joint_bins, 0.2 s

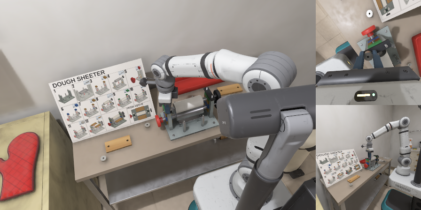R joints -32 4 114 0 62 -34, 409 219 924, 0 0 -100, 91 -40 0, 23. Torso joints 319. Base. Camera -227 367 1697, 65 -11 -75, -28 -95 -10

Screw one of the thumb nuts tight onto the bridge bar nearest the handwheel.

127 128 129 127 127 214 0 128 128 128 128
